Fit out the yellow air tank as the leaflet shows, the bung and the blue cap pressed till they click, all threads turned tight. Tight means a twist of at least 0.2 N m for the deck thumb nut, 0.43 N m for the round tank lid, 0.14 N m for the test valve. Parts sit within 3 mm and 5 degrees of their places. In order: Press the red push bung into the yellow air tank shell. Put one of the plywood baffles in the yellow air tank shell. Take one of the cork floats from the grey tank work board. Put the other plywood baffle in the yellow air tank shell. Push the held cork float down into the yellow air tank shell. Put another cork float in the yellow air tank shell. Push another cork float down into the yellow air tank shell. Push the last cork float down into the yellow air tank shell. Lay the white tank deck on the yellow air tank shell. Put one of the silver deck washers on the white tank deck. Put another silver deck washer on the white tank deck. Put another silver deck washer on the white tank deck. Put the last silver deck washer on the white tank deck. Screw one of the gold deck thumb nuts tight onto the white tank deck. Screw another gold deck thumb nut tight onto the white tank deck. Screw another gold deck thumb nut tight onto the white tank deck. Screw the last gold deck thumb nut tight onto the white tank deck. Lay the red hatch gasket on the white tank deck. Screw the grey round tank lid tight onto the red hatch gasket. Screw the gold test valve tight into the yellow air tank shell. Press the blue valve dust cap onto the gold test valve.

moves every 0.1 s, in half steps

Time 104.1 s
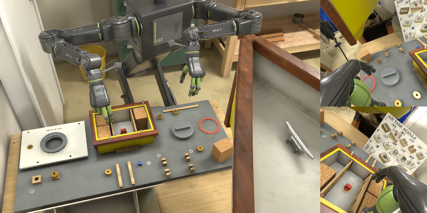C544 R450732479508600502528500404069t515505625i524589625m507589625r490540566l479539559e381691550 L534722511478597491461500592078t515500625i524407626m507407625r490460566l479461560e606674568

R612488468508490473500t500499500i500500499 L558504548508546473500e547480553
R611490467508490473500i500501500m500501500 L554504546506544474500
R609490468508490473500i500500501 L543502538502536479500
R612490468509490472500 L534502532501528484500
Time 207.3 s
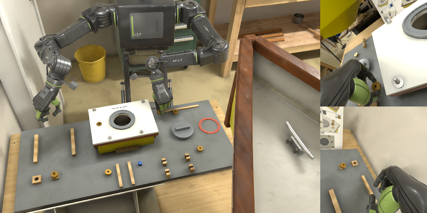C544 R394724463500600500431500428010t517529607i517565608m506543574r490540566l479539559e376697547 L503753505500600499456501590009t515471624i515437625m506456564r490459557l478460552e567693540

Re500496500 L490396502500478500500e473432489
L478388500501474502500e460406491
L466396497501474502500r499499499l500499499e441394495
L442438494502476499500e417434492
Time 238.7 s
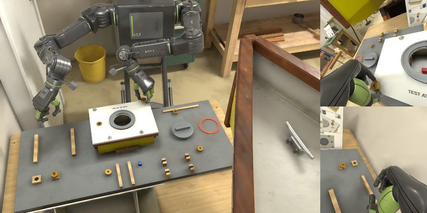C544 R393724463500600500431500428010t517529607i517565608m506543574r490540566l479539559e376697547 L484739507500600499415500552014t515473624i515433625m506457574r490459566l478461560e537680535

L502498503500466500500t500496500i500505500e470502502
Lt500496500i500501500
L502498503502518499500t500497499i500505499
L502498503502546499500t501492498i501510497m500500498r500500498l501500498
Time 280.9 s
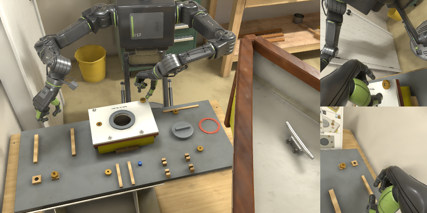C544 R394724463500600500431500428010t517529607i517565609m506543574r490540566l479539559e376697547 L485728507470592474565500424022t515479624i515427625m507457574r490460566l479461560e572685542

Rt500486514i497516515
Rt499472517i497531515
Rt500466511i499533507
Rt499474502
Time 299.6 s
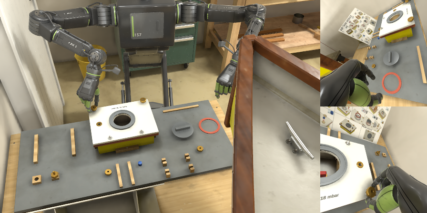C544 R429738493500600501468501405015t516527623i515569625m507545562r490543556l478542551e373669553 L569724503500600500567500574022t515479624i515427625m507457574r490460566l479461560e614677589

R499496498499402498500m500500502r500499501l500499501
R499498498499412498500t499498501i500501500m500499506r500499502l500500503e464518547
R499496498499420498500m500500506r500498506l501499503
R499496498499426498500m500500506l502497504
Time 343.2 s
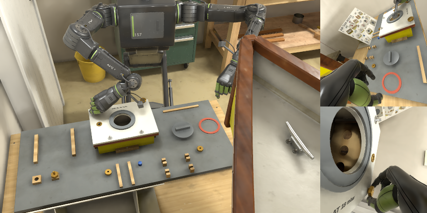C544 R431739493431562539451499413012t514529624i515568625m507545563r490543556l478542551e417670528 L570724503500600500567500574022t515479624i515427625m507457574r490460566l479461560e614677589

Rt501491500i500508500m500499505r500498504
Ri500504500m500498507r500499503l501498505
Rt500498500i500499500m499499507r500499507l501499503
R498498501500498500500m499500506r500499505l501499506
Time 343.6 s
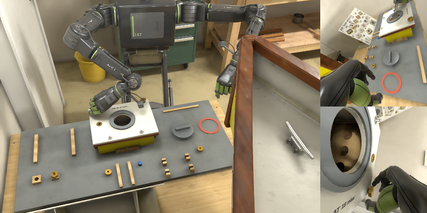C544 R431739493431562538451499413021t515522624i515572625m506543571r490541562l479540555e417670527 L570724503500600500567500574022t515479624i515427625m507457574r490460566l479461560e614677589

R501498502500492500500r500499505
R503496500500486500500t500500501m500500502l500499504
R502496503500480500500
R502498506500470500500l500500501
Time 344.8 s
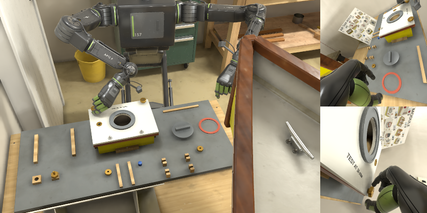C544 R432738493421561503496499400021t515522625i515572625m506543574r490540566l479539560e409664531 L570724503500600500567500574022t515479624i515427625m507457574r490460566l479461560e614677589

R497498495502500499500t500506500i500495500
hold
Rt500506500i500495500
Rt500506500i500495500
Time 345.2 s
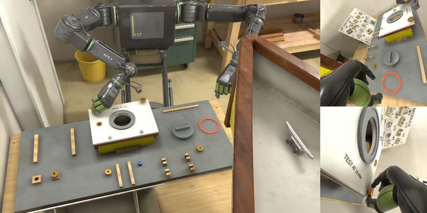C544 R431738493421562503496500400013t515527625i515567625m506543574r490540566l479539560e409664531 L570724503500600500567500574022t515479624i515427625m507457574r490460566l479461560e614677589

Rt500500499i500495500
Rt500500499i500495500
Rt501512497i501491497l500500499
Rt503532489i504474489m500500498r500501498l500500498
Rt506546477i508460477m500500497r500500497l501500497
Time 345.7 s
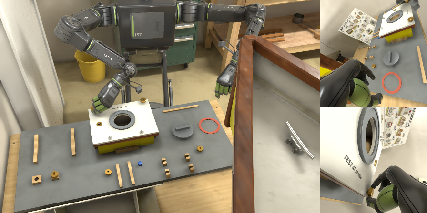C544 R432738493421562503496500400009t515529624i515563625m506543573r490540565l478539559e409664531 L570724503500600500567500574022t515479624i515427625m507457574r490460566l479461560e614677589

Rt507549472i510457473m500500497r500500497
R496498501500502500500m500500497r500500497l501501497
R496498501499510498500m500500497r500500497
R496498498499518498500i510457472m500500497r500500497l500500498
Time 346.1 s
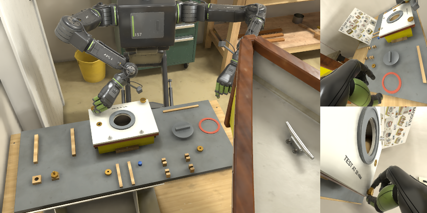C544 R432738493422562505494500400007t515532624i515563625m506544569r490540561l479540555e410664531 L570724503500600500567500574022t515479624i515427625m507457574r490460566l479461560e614677589

R495498496500524500500i510456472m500500497r500500497l500500498
R495498496500528500500
R495498496500528500500i510457473m500500497r500501497l500501498
R493498497500524500500
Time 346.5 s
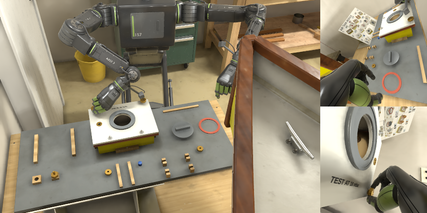C544 R432739493424562519476500403007t513531624i516562624m506544566r490541558l479540553e413667529 L570724503500600500567500574022t515479624i515427625m507457574r490460566l479461560e614677589

R494498499500516500500i509458475m500500497l500501498
Rm500501498r499501499l500501499
hold
hold
Rt505527490i504476491
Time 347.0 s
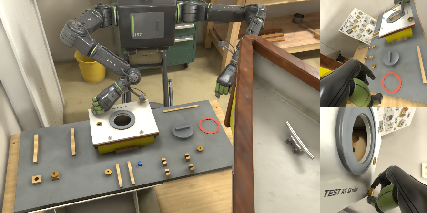C544 R432739492425562524470500405008t513531624i516562624m506545563r490542556l478541551e414668529 L570724503500600500567500574022t515479624i515427625m507457574r490460566l479461560e614677589

Rt499500500i500499500m500499500r501500500
Rt500498500i499502500
Rt500497500i498504500
Rt501491499i499508500m500500503r500499502l500499501
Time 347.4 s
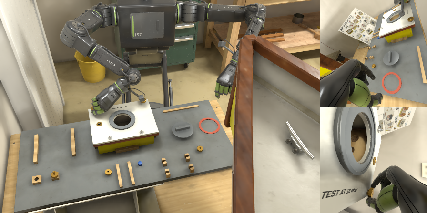C544 R432739492425562525469500405012t513527625i516565624m506544563r491542556l478542551e414668529 L569724503500600500567500574022t515479624i515427625m507457574r490460566l479461560e614677589

Ri498510500m500500506r500497503l500500503
Rt501495500i499505501m500500506r499499506l500499503
Rt501500500i499499501m500500506l501498506
R498498504500496500500t501502500m500500505r500500503
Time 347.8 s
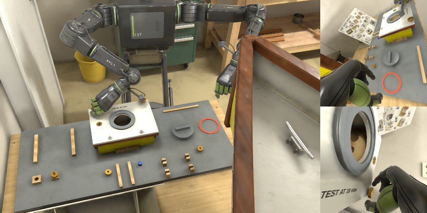C544 R431738492426562525469501405023t514520624i515573625m506544570r490540562l478540555e414668529 L570724503500600500567500574022t515479624i515427625m507457574r490460566l479461560e614677589

R498498504500492500500i500498500m500500502r500500502l501499504e500490503
R496498505500486500500m500500502r500500502l500500502
R499498506500478500500m500500502r500500502
R497498507500472500500r500500502
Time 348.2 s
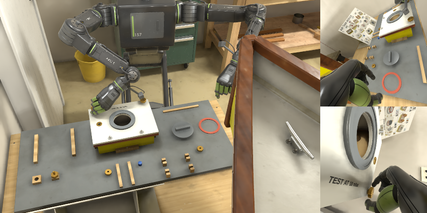C544 R431738493423562517479501402020t515522624i515571625m506543573r490540565l479539559e412666530 L570724503500600500567500574022t515479624i515427625m507457574r490460566l479461560e614677589

R497498507500470500500
R499498506499476498500
R498500504499488498500
hold
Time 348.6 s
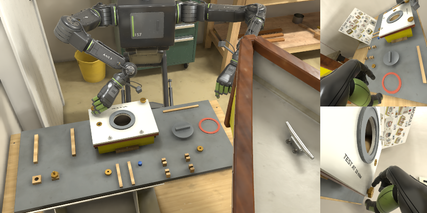C544 R431738493422562503496500400020t515522624i515571625m506543574r490540566l479539559e409664531 L569724503500600500567500574022t515479624i515427625m507457574r490460566l479461560e614677589

R498498501
hold
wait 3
R497498502
hold
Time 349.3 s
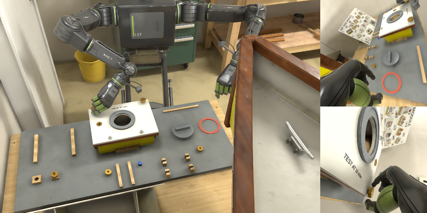C544 R431738493422562504496500400020t515522624i515571625m506543574r490540566l479539559e409664531 L570724503500600500567500574022t515479624i515427625m507457574r490460566l479461560e614677589

hold
R497498502498500501500
Rt500504500i500495500
R498498501
R498498501500498500500t500504500i500495500
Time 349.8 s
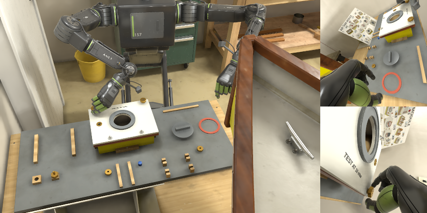C544 R431738493421562503496500400016t515525624i515567626m506543574r490540566l479539559e409664531 L570724503500600500567500574022t515479624i515427625m507457574r490460566l479461560e614677589

Rt500504500i500495500
Ri500494500
Rt500503500i500499499
Rt500501500i501496499
Rt502518495i504479493m500500498r500501499l500500499
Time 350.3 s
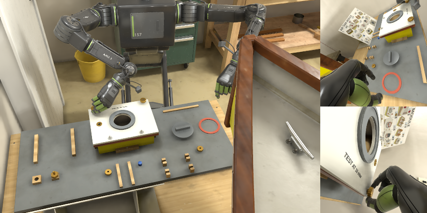C544 R431738493421562503497500400012t515528624i515565626m506543574r490540566l479539559e409664531 L570724503500600500567500574022t515479624i515427625m507457574r490460566l479461560e614677589

R498500501t504535485i507462482m500500497r500500497l501500497
Rt506546474i510453470m500500497
R500500503500502500500i509455471m500500497r500500497l501501497
R498498501500508500500i510454470m500500497r500500497
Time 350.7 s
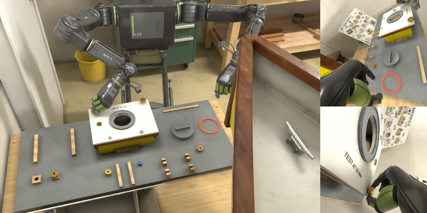C544 R431738493421561503496500400008t515531623i515564625m507544571r490540563l479539556e409664531 L569724503500600500567500574022t515479624i515427625m507457574r490460566l479461560e614677589

R500498497500516500500m500500497r500500497l500500498
R499498496500522500500m500500497r500500497l500500498
R498498494500526500500e523508491
R498498497499528498500t507543475m500500497r500501497l500501498
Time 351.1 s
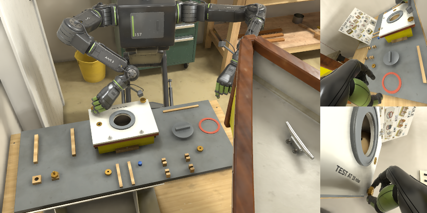C544 R431738493422561515481500402007t514531623i515564625m507544567r490540559l479540554e412666530 L570724503500600500567500574022t515479624i515427625m507457574r490460566l479461560e614677589

R498498497499524498500
R499498498500514500500m500500497l500501498
Ri510454472m500501498r499501499
R498498501500502500500
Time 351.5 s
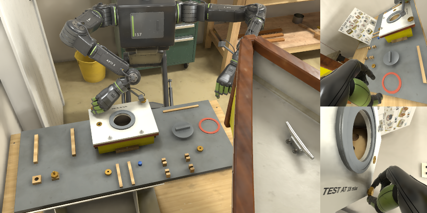C544 R431739493425562524470500405008t513531624i516563625m507545563r490541557l478541551e414667529 L570724503500600500567500574022t515479624i515427625m507457574r490460566l479461560e614677589

hold
Rm500501499r500502499l500501499
hold
R498498501500502500500
R498498501500508500500
R497498500500516500500
R497498500500522500500
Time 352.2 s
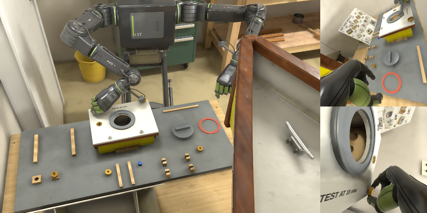C544 R431739493426561527465499406008t513531623i516563625m507545562r490543556l478542551e415668528 L570724503500600500567500574022t515479624i515427625m507457574r490460566l479461560e614677589

R497498500500522500500t510544474
R497498500502522499500
R497498500502518499500
R498498501500512500500
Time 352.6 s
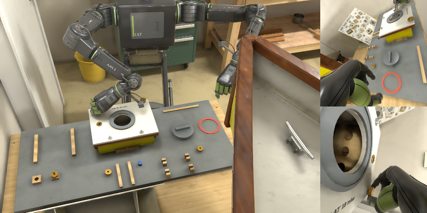C544 R431739493431562538451500413008t513531623i516563625m507545562r490543556l478542551e417671527 L570724503500600500567500574022t515479624i515427625m507457574r490460566l479461560e614677589

R498498501
hold
hold
Rt505525490i504474490
Rt500499500i500499500
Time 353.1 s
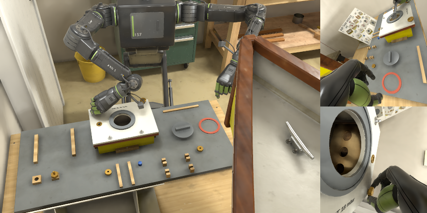C544 R431738493431561539450499413009t513531624i518563625m507545562r490543556l478542551e418671527 L570724503500600500567500574022t515479624i515427625m507457574r490460566l479461560e614677589

Rt500498500i499502500
Rt499497500i496504500
Rt501490500i498509500m500499503r500499502l500499501
Ri497511500m500499506r500500504l501497503
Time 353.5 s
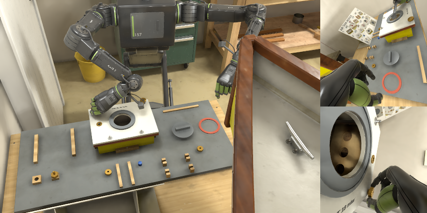C544 R431739492432561540449499414017t513525624i516569625m507545563r490543556l478542551e418671527 L570724503500600500567500574022t515479624i515427625m507457574r490460566l479461560e614677589

Rt501494500i498506500r500499504l500499504
Rt501499500i499500500m499500506r500497504l500499503
R497492502498500497500m499500505r500498504l501499506
R497482502495500493500i501498500m500499505r500498504
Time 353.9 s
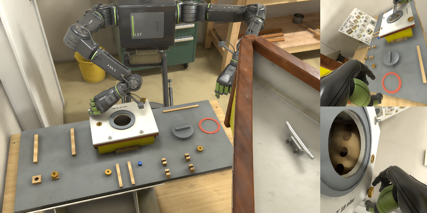C544 R431738493432562539449499414024t514520624i514574625m506544571r490540562l478539556e417671527 L570724503500600500567500574022t515479624i515427625m507457574r490460566l479461560e614677589

R497474502490500482500m500500502r500500502
R495468503483500468500i500499500m500500502r500500502e447466522
R492464506477500460500
R492466506476500458500
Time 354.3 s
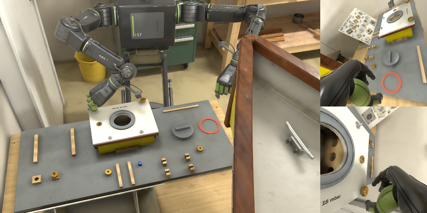C544 R431733493447579531449500414024t515520624i515573625m506544574r490540565l479539559e406664532 L570724503500600500567500574022t515479624i515427625m507457574r490460566l479461560e614677589

R493470505479500463500r500500501
R494476502483500473500
R497486502490500482500
R497494502
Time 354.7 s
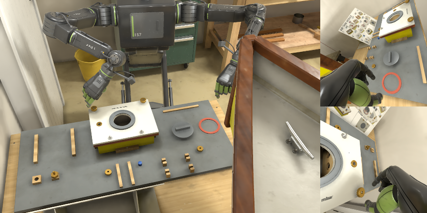C544 R431728493465591520449500414024t515520624i515573625m506544574r490540566l479539559e394663538 L569724503500600500567500574022t515479624i515427625m507457574r490460566l479461560e614677589

hold
hold
R500498503 B501500501
B508502510
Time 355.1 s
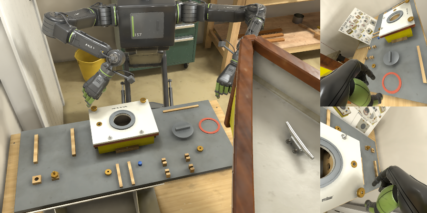C544 R431728492466592520450500414024t515520624i515573625m506544574r490540566l479539559e394663538 L570724503500600500567500575022t515479624i515427625m507457574r490460566l479461560e614677589

B521505526
R502500496500500500500 B533507540
B537508546
R503504491 B533508541
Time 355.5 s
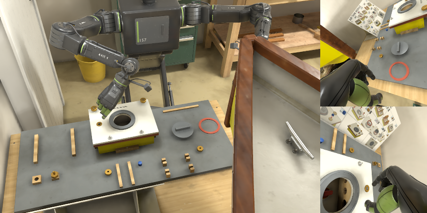C544 R451729473464592516460500408024t515520624i515573625m506544574r490540566l479539559e407663517 L588725500500600500557500582022t515479624i515427625m507457574r490460566l479461560e621677591

B523506529
B509502511
hold
hold
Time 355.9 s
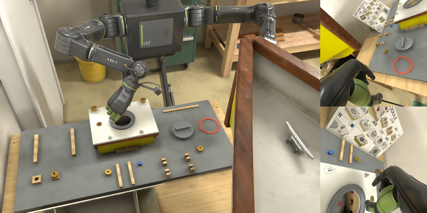C544 R458728469463592514463500407024t515520624i515573625m506544574r490540566l479539559e413662508 L593724501500600500554500584022t515479624i515427625m507457574r490460566l479461560e624677593

hold
hold
hold
hold
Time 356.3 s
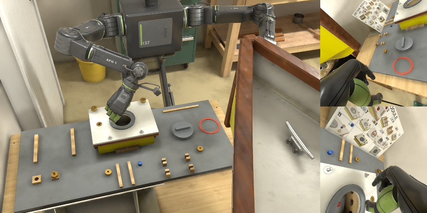C544 R458729468463592515463500407024t515520624i515573625m506544574r490540566l479539559e414663508 L593725500500600500555500584022t515479624i515427625m507457574r490460566l479461560e624677592

hold
hold
hold
R492498474499494496500
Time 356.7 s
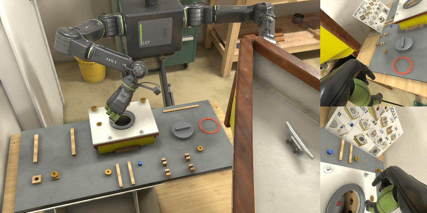C544 R457728468463592514464500407024t515520624i515573625m506544574r490540566l479539559e414663508 L593724501500600500555500584022t515479624i515427625m507457574r490460566l479461560e624677593

R484500445496484491500
R473500419495472482500
R468504401495462475500
R465524397494456470500e442534521
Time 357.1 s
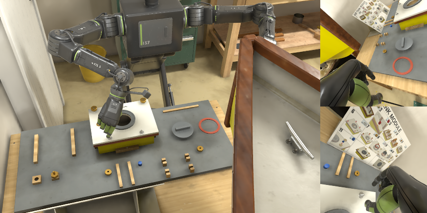C544 R453730449475597505486501401024t515520624i515573625m506544574r490540566l479539559e405667511 L593724500500600500555500584022t515479624i515427625m507457574r490460566l479461560e624677592

R466548402495454469500
R471568420498456470500
R478578437499460471500
R484568455500468478500
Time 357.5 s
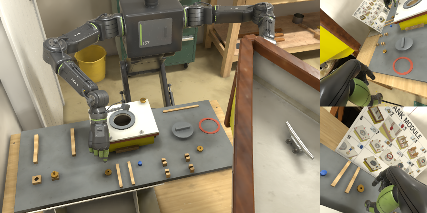C544 R448745433495600501516502401024t515520624i515573625m506544574r490540566l479539559e397678513 L593724500500600500554500584022t515479624i515427625m507457574r490460566l479461560e624677592

R488552469499478484500
R492534479499488491500
R494524487
R498512494
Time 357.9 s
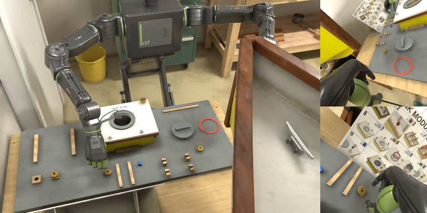C544 R447752428500600501524501403024t515520624i515573625m506544574r490540566l479539559e397684512 L593724500500600500555500584022t515479624i515427625m507457574r490460566l479461560e624677592

hold
hold
R500498503499500498500
hold
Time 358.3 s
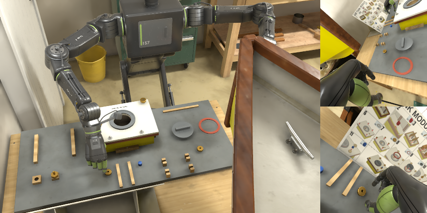C544 R447753428500600500524500403024t515520624i515573625m506544574r490540566l479539559e398684512 L593724500500600500555500584022t515479624i515427625m507457574r490460566l479461560e624677592

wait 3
R501496502
R504496502
hold
hold
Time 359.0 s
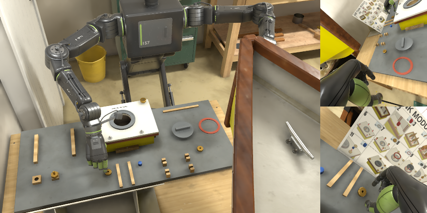C544 R447753428500600500524500403024t515520624i515573625m506544574r490540566l479539559e398684512 L593724500500600500555500584022t515479624i515427625m507457574r490460566l479461560e624677592

hold
R507514500e513502491
R513528498e521506485
R513536498
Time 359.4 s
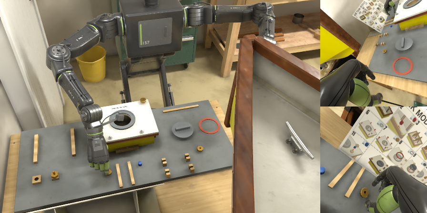C544 R449756428500600500524500403024t515520624i515573625m506544574r490540566l479539559e400685510 L593724500500600500555500584022t515479624i515427625m507457574r490460566l479461560e624677592

R510534500498500501500
R504528502
R501518502
R500512503
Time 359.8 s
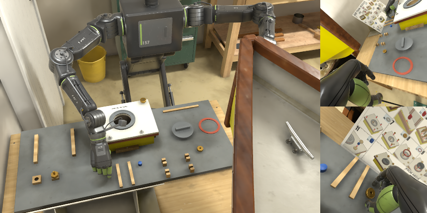C544 R450762427500600500524500403024t515520624i515573625m506544574r490540566l479539559e402688509 L593724500500600500555500584022t515479624i515427625m507457574r490460566l479461560e624677593

R500508503
R498504501
hold
Rt500501501
hold
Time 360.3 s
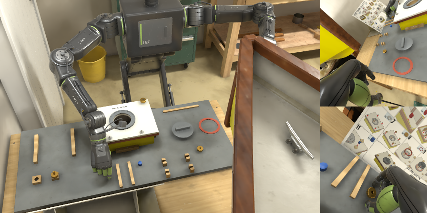C544 R450763427500600499524499403023t515520624i515573625m506544574r490540566l479539559e402688509 L593724501500600500555500584022t515479624i515427625m507457574r490460566l479461560e624677592

hold
R500498503t501501500
R500494503
hold
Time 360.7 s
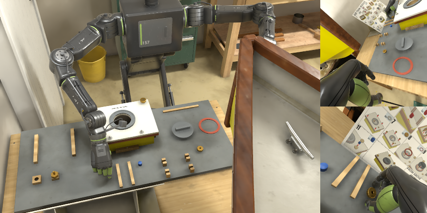C544 R450763427500600500524500403022t515521625i515573625m506544574r490540566l479539559e402688509 L593724500500600500555500584022t515479624i515427625m507457574r490460566l479461560e624677592

R498496501
hold
Rt500505500i500495500
hold
Rt499505500i500495500
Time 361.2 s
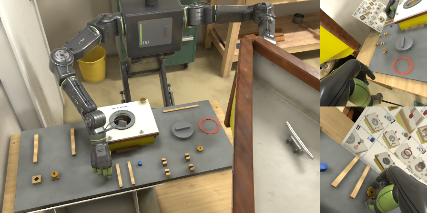C544 R450763427500600500524500403016t516525625i515569625m506544574r490540566l479539559e402688509 L593724500500600500555500584022t515479624i515427625m507457574r490460566l479461560e624677592

Rt499505500i500495500
Rt500505500i500495500
Rt500505500i500494500
Rt500503499i500496499
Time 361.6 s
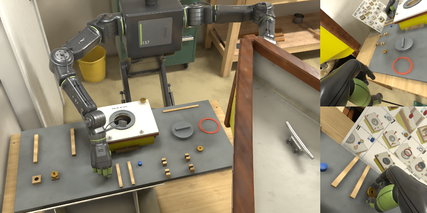C544 R450763427500600500524500403011t515529625i515566626m506544574r490540566l479539559e402688509 L593724500500600500555500584022t515479624i515427625m507457574r490460566l479461560e624677592

Rt501509497i502490497m500500498r500501498l500500499
Rt502516495i503484495m500500497r500500497l500500497
Rt502518494i503484494m500500497r500500497l501500497
Ri502483495m500500497r500500497
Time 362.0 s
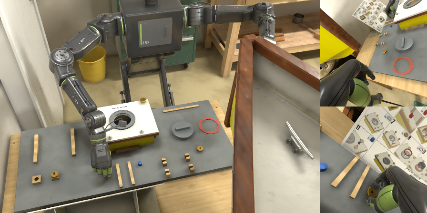C544 R450763427500600500524500403009t515530624i516564625m506544571r490540563l479539557e402688509 L593724500500600500555500584022t515479624i515427625m507457574r490460566l479461560e624677592

Rm500500497r500500497l501501497
Rt502517495m500500497r500500497
Ri502483494m500500497r500500497l500500498
Rm500500497r500501497l500500498
